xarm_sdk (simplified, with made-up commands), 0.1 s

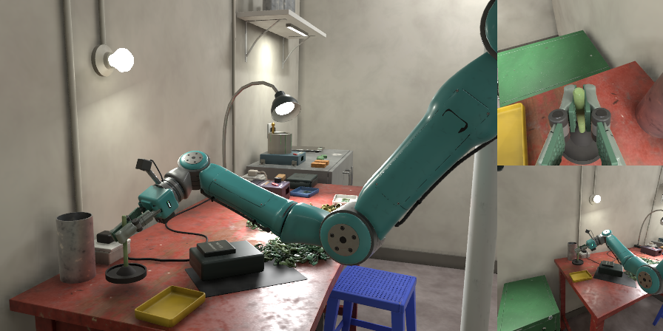R 1008 49 124, 32 83 -45, 93 -36 0, 7. Camera 462 796 413, 33 -93 -16, -94 -34 0
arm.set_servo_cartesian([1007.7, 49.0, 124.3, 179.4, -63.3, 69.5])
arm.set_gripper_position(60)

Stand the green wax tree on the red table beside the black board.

arm.set_servo_cartesian([1001.9, 49.8, 144.7, 179.4, -63.4, 69.6])
arm.set_gripper_position(40)
